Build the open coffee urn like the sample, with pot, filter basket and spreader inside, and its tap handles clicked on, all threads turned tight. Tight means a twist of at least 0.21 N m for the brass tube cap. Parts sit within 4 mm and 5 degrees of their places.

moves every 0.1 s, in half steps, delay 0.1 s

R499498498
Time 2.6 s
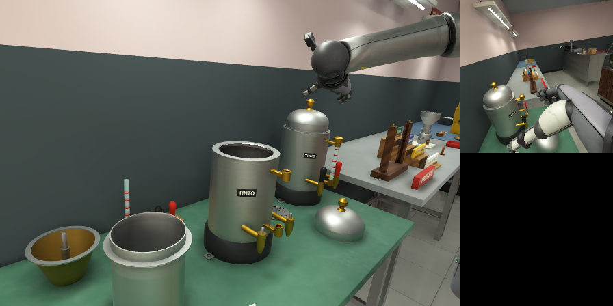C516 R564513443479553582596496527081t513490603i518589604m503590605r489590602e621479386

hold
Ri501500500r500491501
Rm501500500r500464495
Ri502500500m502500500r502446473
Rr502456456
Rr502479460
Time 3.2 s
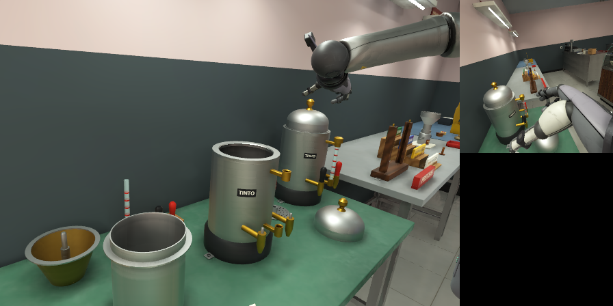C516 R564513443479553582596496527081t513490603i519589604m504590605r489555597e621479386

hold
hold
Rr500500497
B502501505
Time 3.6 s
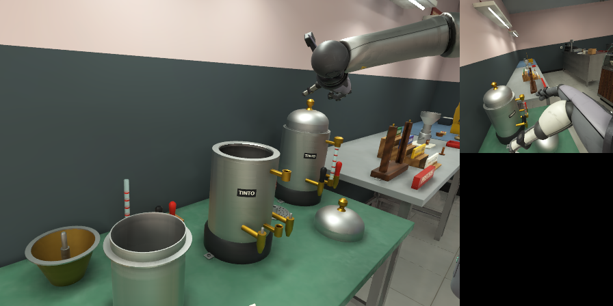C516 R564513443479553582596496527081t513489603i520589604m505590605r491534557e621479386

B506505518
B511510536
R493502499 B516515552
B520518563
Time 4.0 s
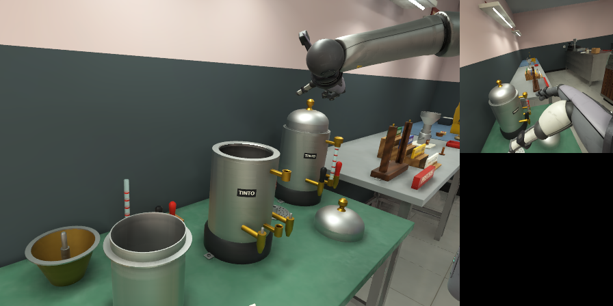C516 R556512440475553581595497532081t513489603i520589604m505590605r491534556e616479387

B521520568
B521519568
B519518563
B516515552
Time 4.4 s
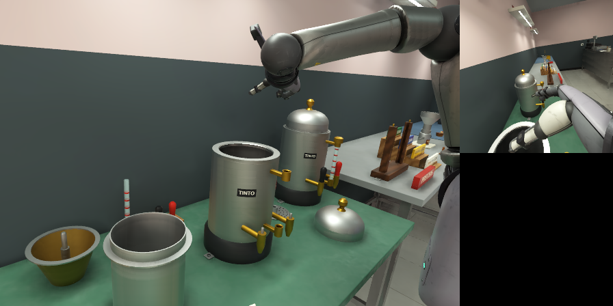C516 R523513426460553575587496549081t513489603i520589604m505590605r491534556e593479385

B511510537
B506505519
hold
hold
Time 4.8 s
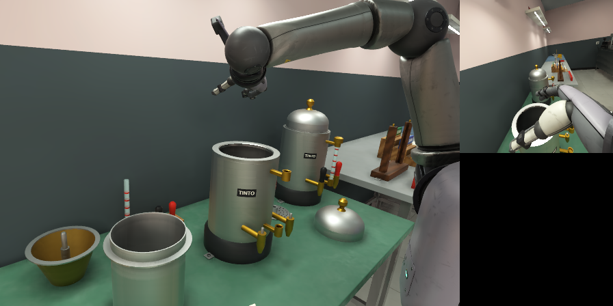C516 R505513414452553570581496559081t513489603i520589604m505590605r491534556e580479381

hold
hold
hold
R489516492494496501500t500505501i500492501m500494500
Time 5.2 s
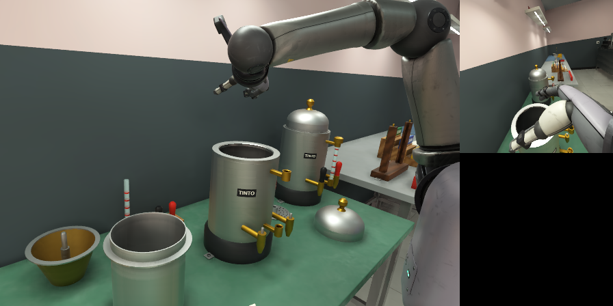C516 R506513414452553570581496559081t513489603i520589604m505590605r491534556e580479382

R482534484488490499500t500512501i500485501m500488500
R470556479481486498500m500488500
R464570475477482498500t500513500i500489500m500488500
R458584473471480496500t500512500m500488500
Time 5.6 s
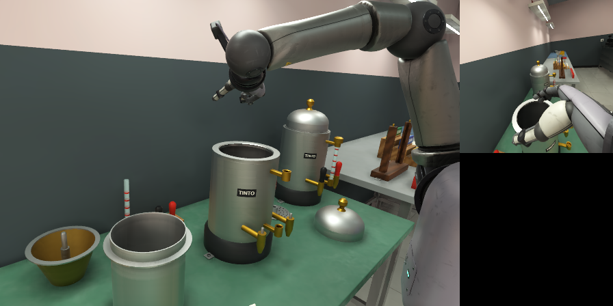C516 R504518412449557565578499562066t513499605i520576605m505580605r491534556e578480383

R455594470467476496500t500506500i500495500m500490500
R451600468466474494500t500506500i500496500m500495500
R450602469464474495500t500506500
R449604467465474492500t501523496i499489499m500491498r500500498
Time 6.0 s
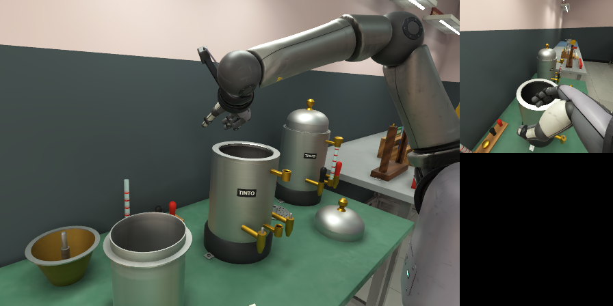C516 R496533407443568547570509571047t513509604i520569605m505568605r491534556e573484388

R450604469465474492500t500506499i500496499m500496499r500500499
R450604469466474489500t500496500i500501500m500501500r500500501
R450602469466474489500m500504501r500500501
R452594470469476490500
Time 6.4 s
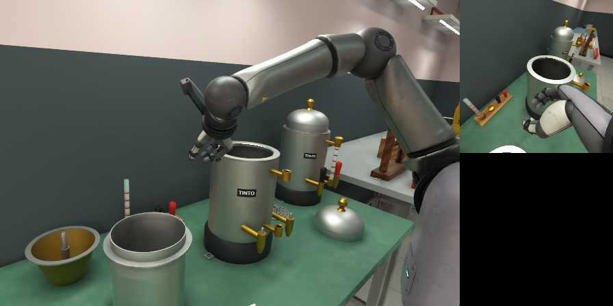C516 R487551401442578524559521578032t513519603i519563605m505564604r491534555e566490394

R458584471473478491500
R464570475479482492500
R471554481483486493500
R481534487489490496500
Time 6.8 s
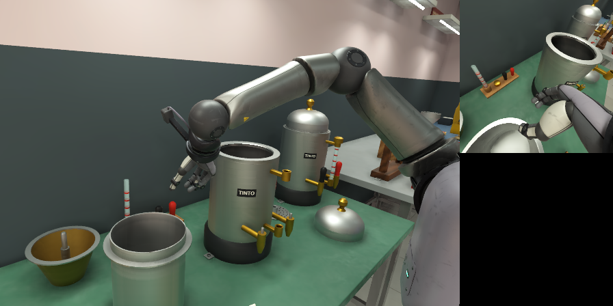C516 R480567396445583503551531580042t513512604i520567605m505566605r491534555e558499398

hold
R498504496497498499500
hold
R501498497
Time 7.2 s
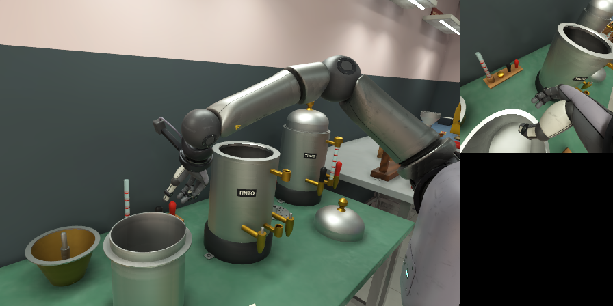C516 R477571395446584496548534581042t513512604i520567605m505566605r491534555e556502399

hold
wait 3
R503498496
hold
hold
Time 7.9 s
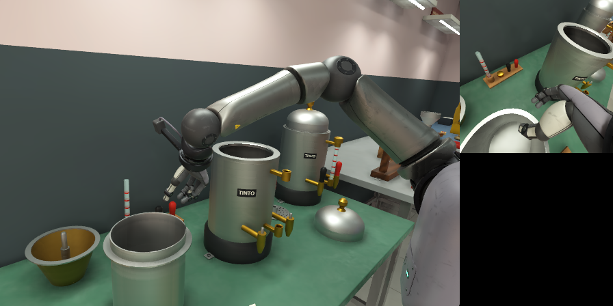C516 R477571394447585496548534581042t513512604i520567605m505566605r491534555e556502399

hold
hold
R499510498
R498526496501500502500
R497542495
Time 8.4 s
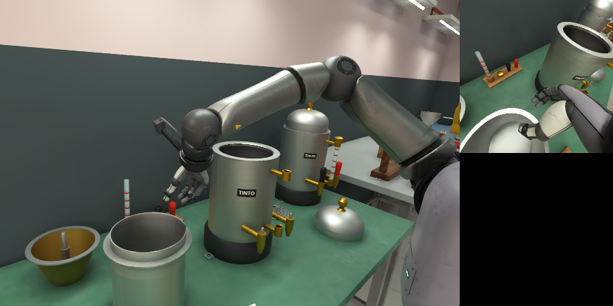C516 R477572394447585496548534581042t513512604i520567605m505566605r491534555e556502399

R498550496
R499550498
R501548497
R501542497
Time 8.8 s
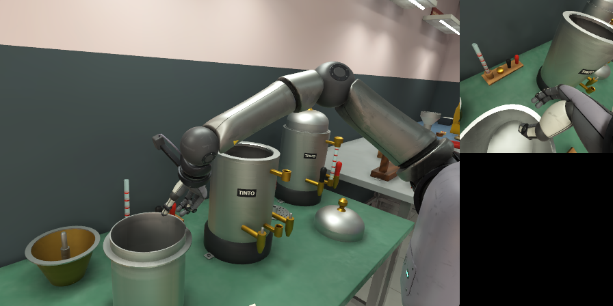C516 R477580394446584496548534581042t513512604i520567605m505566605r491534555e553505399

R501534497
R502528499
R502520499
R502514499
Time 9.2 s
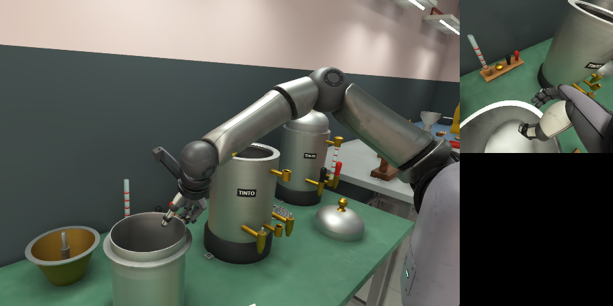C516 R477586394446584496548534581042t513512604i520567605m505566605r491534555e551508398

hold
hold
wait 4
Rt500505500i500495500m500495500
hold
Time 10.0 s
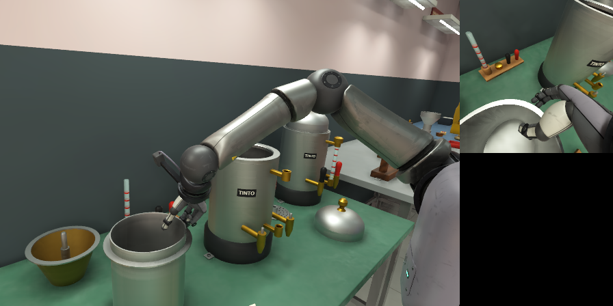C516 R477588394446584496548534581042t513512604i520567605m505566605r491534555e551509398

Rt500505500i500495500m500495500
Rt500504500i500495500m500495500
Rt500504500i500495500m500495500
Ri500495500m500495500
